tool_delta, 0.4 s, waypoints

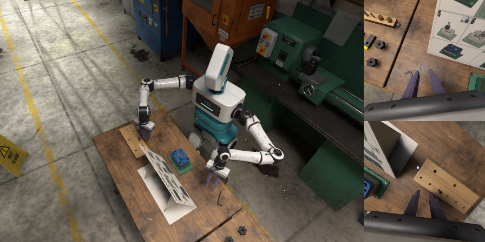R -191 1316 1010, 0 100 -1, -86 0 50, 30. L 224 1311 650, -17 94 -29, -86 0 52, 32. Base. Camera 2310, 3 75 66, 100 -4 0

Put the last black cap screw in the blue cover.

R501557520499499452500 L500500500499500501500 B500500500
